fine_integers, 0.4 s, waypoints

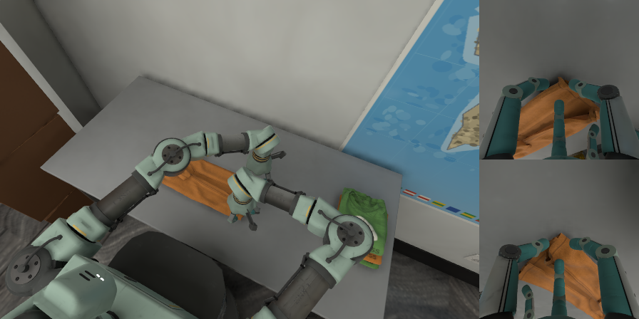R 436 -80 50, 2 3 -100, -29 96 2, 38, tips 0 -27 147, 24 14 147, -23 14 147. L 588 -71 50, -3 3 -100, -23 -97 -2, 37, tips 0 26 146, 24 -13 147, -23 -13 146. Base. Camera 146 -188 888, 49 21 -85, 43 -90 3
43647,-7958,5045,-4508,30841,343,3790,0,-2664,14668,2361,1377,14673,-2307,1378,14703,58842,-7146,4994,-30961,3656,443,3732,0,2643,14643,2353,-1309,14670,-2314,-1317,14633,0,0,0

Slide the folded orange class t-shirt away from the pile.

43108,-7709,1801,-4502,30739,318,3817,0,-2716,14724,2347,1379,14678,-2293,1380,14708,58282,-7226,1803,-31016,3664,378,3717,0,2685,14637,2388,-1376,14669,-2335,-1387,14624,0,-2,-5
